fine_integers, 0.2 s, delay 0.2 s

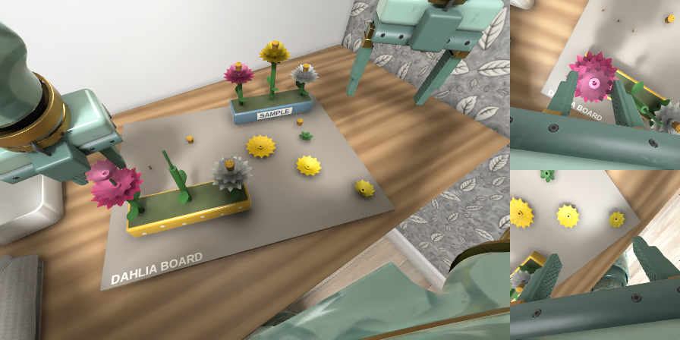R 380 -337 1032, 0 0 -100, -61 -79 0, 92. L 456 104 977, 31 5 -95, 16 -99 0, 43. Base. Head -24 54. Camera 195 -30 1225, 54 -24 -81, -41 -91 0
38042,-33671,103153,29724,-10108,-32,9184,45614,10426,97670,-30678,-2504,-4907,4286,0,0,0,-4188,9423

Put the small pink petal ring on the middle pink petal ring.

38053,-33675,103137,29721,-10107,-35,9184,45604,10458,97357,-30685,-2505,-4835,4029,11,7,-3,-4162,9408
